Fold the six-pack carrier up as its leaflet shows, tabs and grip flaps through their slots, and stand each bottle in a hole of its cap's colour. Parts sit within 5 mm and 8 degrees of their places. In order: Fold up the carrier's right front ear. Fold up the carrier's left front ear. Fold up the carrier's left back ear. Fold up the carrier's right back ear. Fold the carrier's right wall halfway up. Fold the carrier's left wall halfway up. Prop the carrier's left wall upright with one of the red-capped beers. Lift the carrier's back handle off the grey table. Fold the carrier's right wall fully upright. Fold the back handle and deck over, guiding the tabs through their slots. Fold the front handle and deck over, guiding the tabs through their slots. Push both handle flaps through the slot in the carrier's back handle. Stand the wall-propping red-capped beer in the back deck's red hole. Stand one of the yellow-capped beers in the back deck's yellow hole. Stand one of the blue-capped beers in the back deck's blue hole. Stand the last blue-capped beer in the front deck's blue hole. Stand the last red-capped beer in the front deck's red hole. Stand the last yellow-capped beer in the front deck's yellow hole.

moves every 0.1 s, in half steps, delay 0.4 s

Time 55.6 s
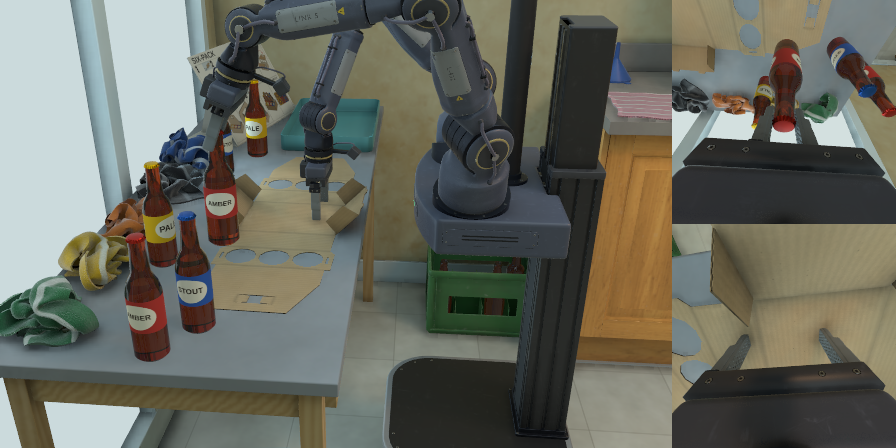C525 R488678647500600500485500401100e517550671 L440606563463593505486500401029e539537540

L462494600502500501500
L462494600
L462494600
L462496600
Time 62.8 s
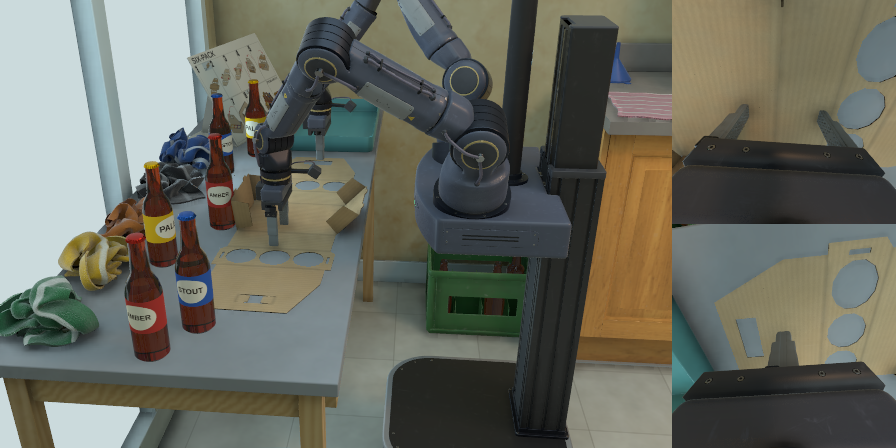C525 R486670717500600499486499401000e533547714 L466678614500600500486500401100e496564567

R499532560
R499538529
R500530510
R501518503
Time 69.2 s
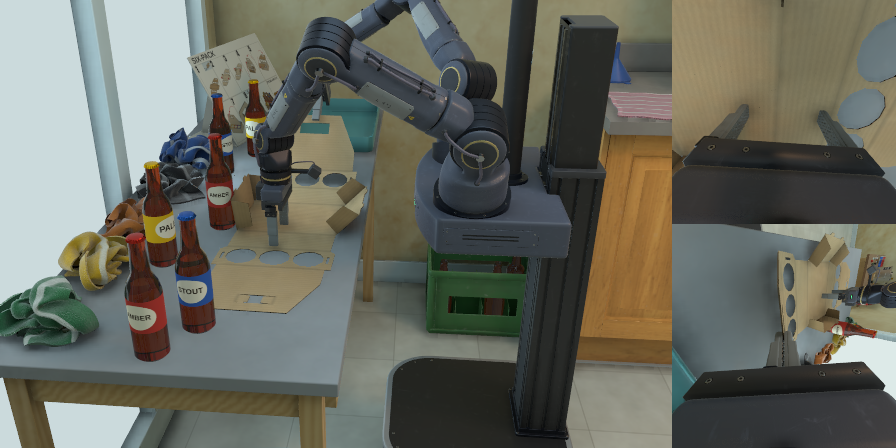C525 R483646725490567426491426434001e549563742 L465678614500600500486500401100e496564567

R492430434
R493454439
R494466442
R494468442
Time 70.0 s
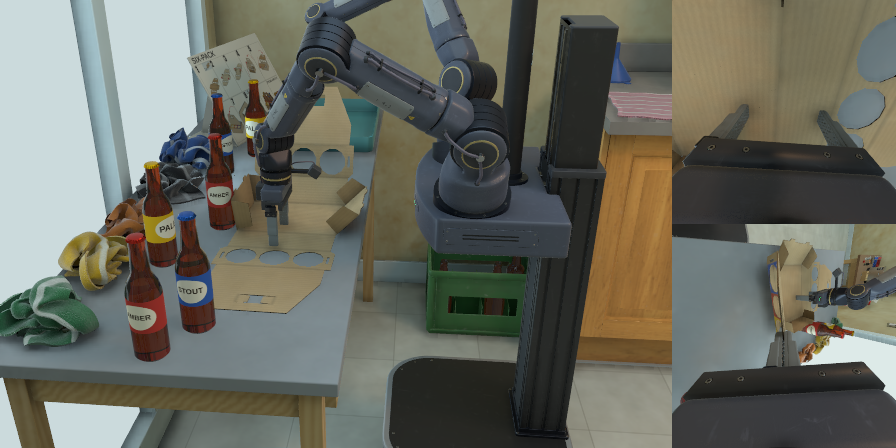C525 R481620707490568427491427433001e555547731 L465678614500600500486500401100e496564567

R487514406
R488526416 L503512499
R491536433 L503500499
R493540447 L503482499500500500469
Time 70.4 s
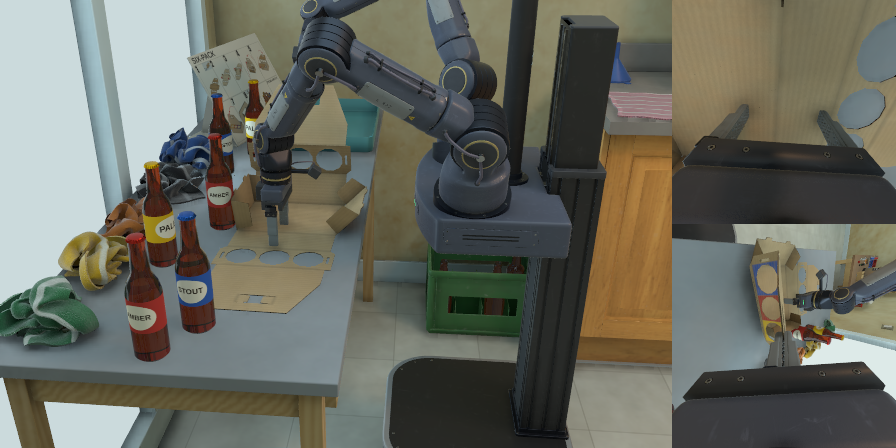C525 R478615688489567427491426433001e556542725 L465678614500600500486500401100e496564567

R496538463e474518509 L508456498503502499500
R500532478 L518434498504502501460
R501520491 L529418496507500500460
L539412496507500500460
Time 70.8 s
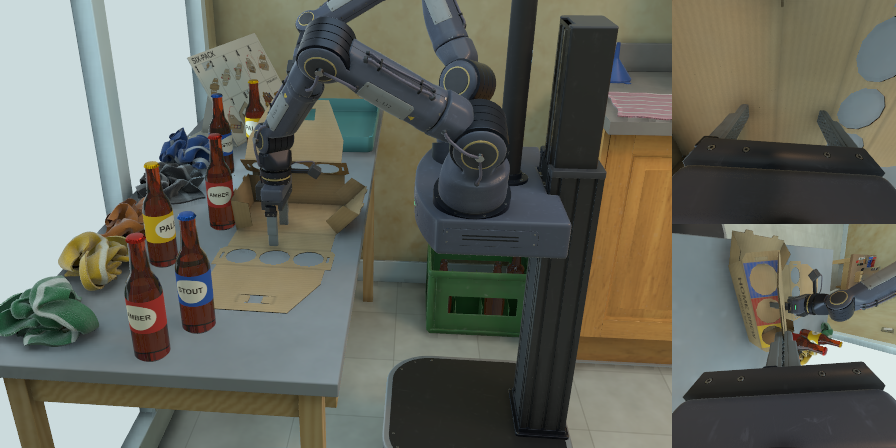C525 R476620673489567426491425434001e551543723 L465678614500600500487500401100e496564567

L561428493507500500460
L583452492507500500460e556454466
L598474492508500498460
L602484493508500498460
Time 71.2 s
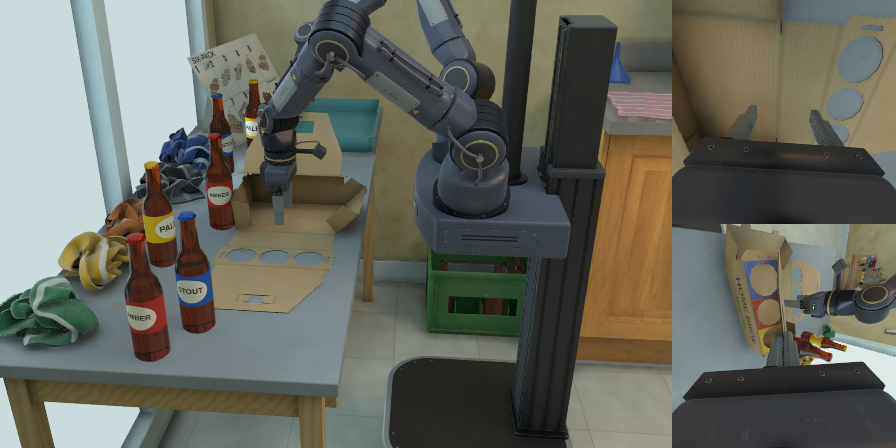C525 R475626667489566426491425434001e547546725 L469664613500600504486504401069e502556563

L602490493508500498460
L605492492508500498467
L604500494508500498500
L596512498507500500500
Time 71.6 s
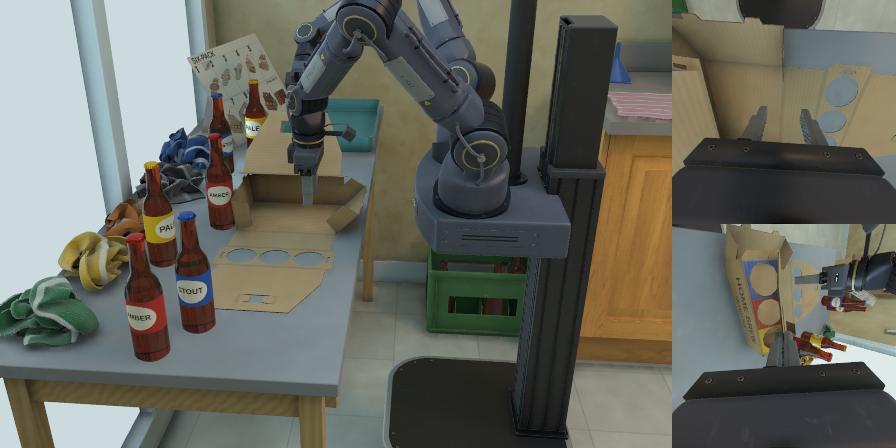C525 R475626667489566426491425434001e547546725 L487654612500600509486509401040e515545556

L570542507507500500500
L543570515508500498500
L519574518508500498500e433528568
L505562513
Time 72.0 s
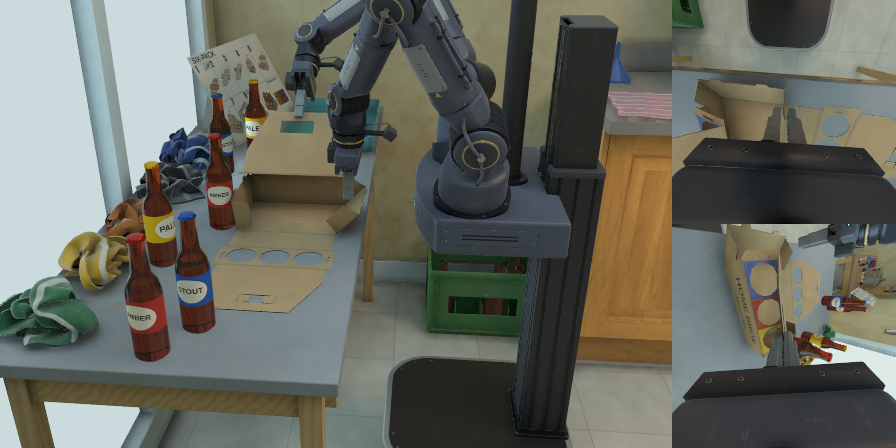C525 R475626667489567426491425434001e547546725 L508654611500599515486515402001e526538553

R503500499 L483526507
L463496504
L453484501
L450492502
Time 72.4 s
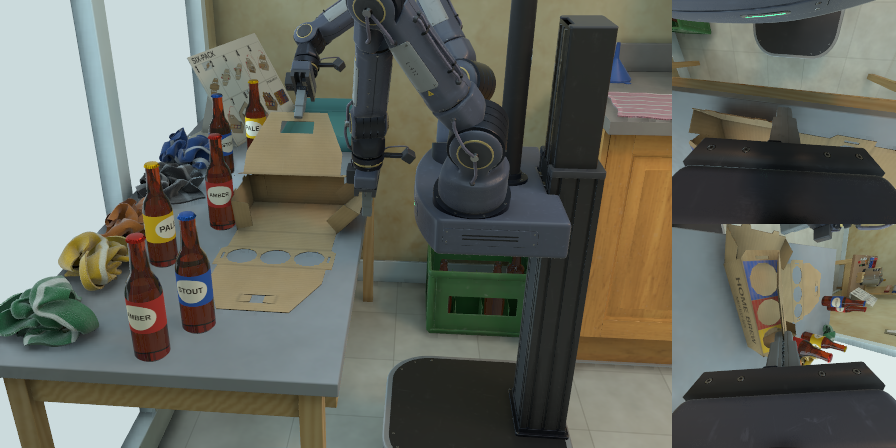C525 R475626667490567426491425434001e547546725 L516667614500598520486520403000e519540563

L455518508
L462540513
L475546515
R501500498 L483540510
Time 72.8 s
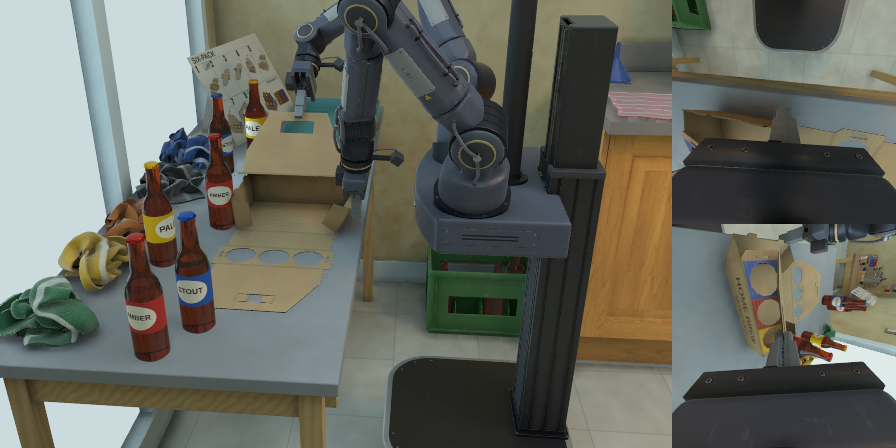C525 R475626667489567426491426434001e547546725 L509667614500598520486520403000e515543562

R491502499 L483524507
R482506497 L479510505502500501500
R486512495 L484502501
R494516491 L493500500
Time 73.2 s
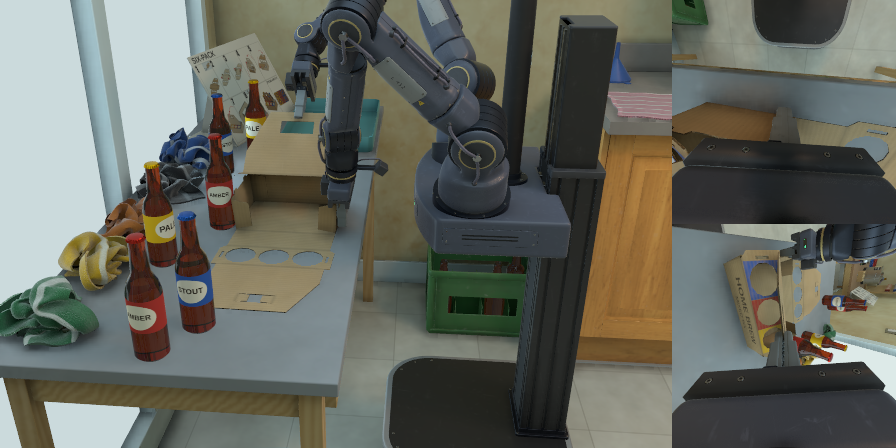C525 R475626667489567426491426434001e547546725 L501675617500598520486520403000e508549565

R500520490
R501520491
R500520493 L498498499
R501518496
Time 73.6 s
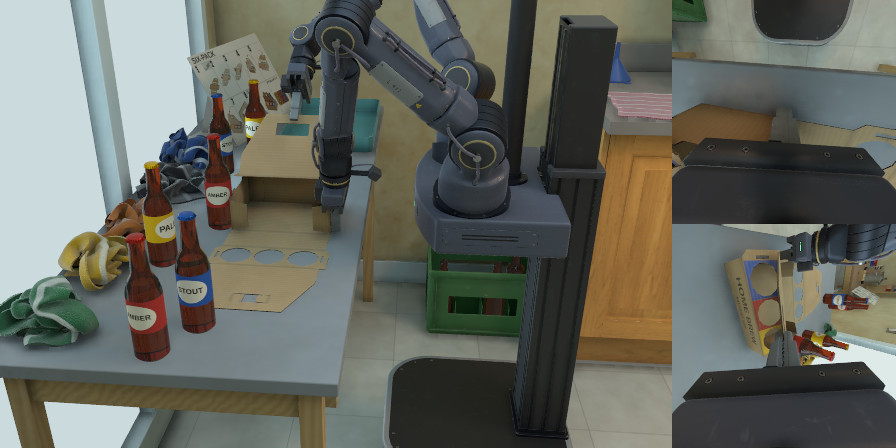C525 R472628667489567426491426434001e544547725 L498677618500598521486521403000e504552566

R501518496 L497500501
R501516496
R501512496
hold
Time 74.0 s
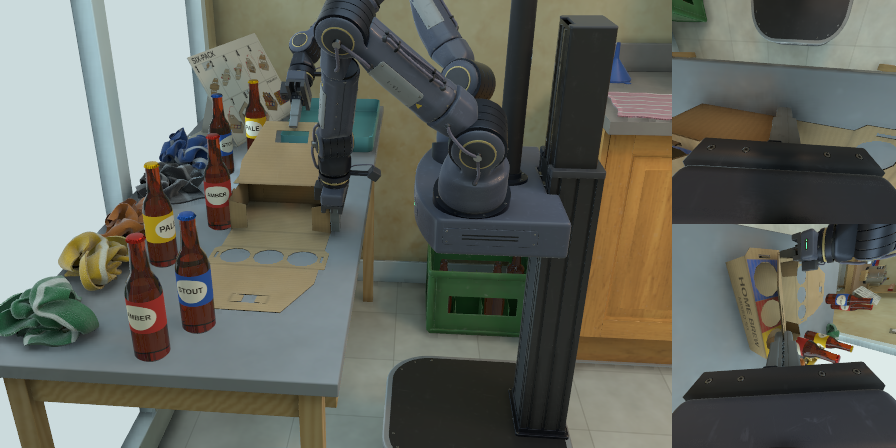C525 R472632666489567427491426434001e542549726 L498677618500598521486520403000e504552566

L500498500
hold
L506496499
R501502496 L535484495
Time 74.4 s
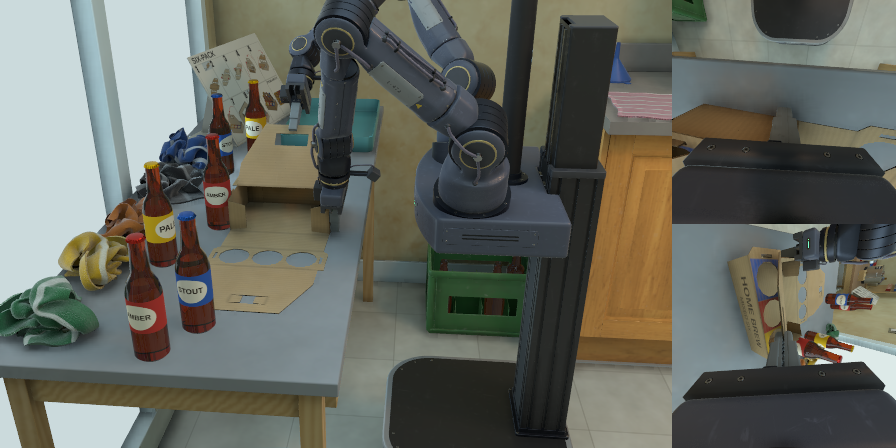C525 R472634666489566426491425435001e541551727 L498677618500598521486520403000e504553566

R499494494 L561470486e534462500
R509494494 L548464465498500499500e540466470
R522496493 L519462445496500499500e542476436
R528498495 L502460423494500501500
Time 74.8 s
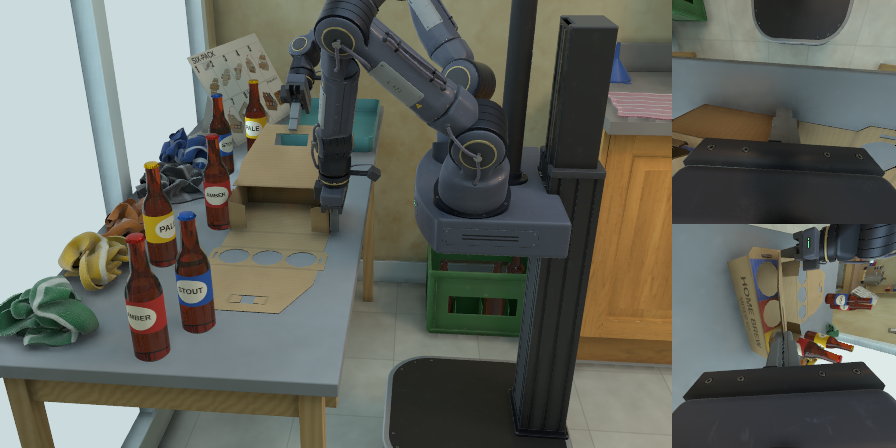C525 R472634666489566426491425435001e541551727 L498677618500598521486521403000e504552566

R527498497 L497456413493500500500
R518498498 L487462406494500498500
R508500498 L475472402494500498500
R501506498 L462488408493500500500
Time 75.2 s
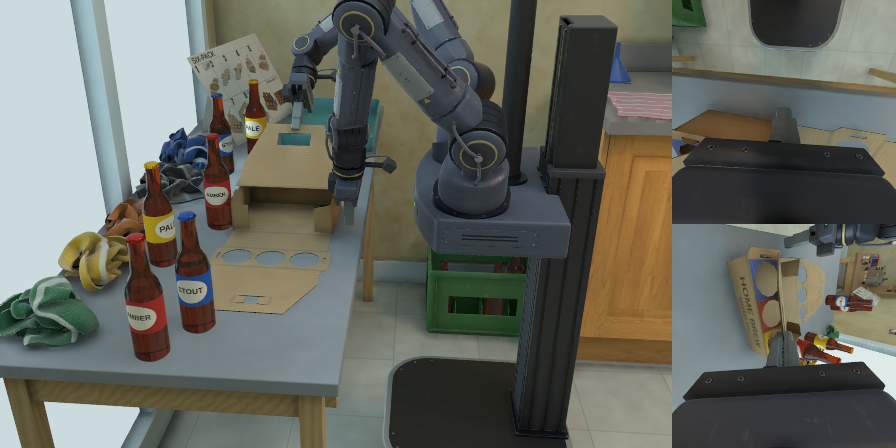C525 R474633665489567426491425434001e542550726 L506669609500598519486519403000e513545560

R500510500 L449500411493500500500
R502510501 L442508411493500500500
L441510410492500502500
L443510414492500502500e493524471
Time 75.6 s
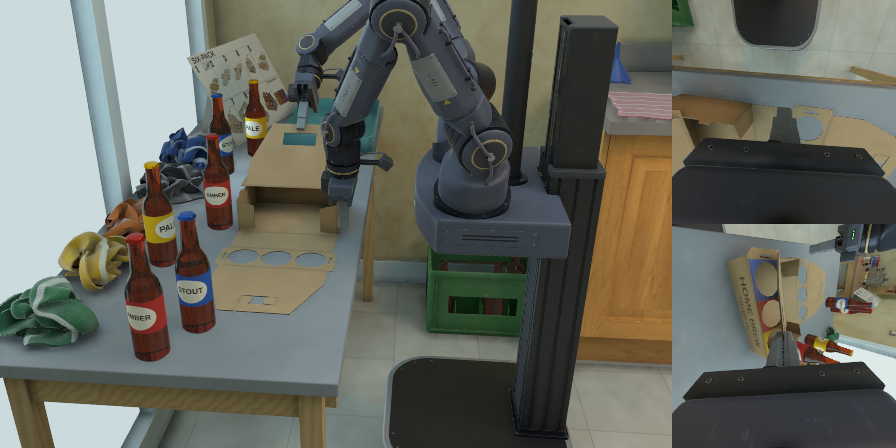C525 R477633664489567426491426434001e545548726 L502662590500599515486515402000e526541543

L442510416493500500500
L441510413493500500500
L442510416492500502500
L441510413492500502500
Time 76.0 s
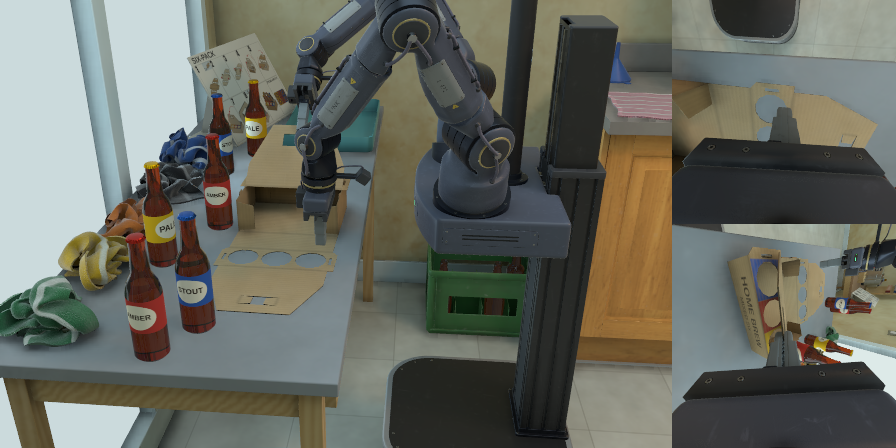C525 R477634665489566426491425434001e544549727 L489664572500600510486510401000e529544536

L439510412492500502500
L441510413493500500500
L443512417493500500500
L449520423e478546475
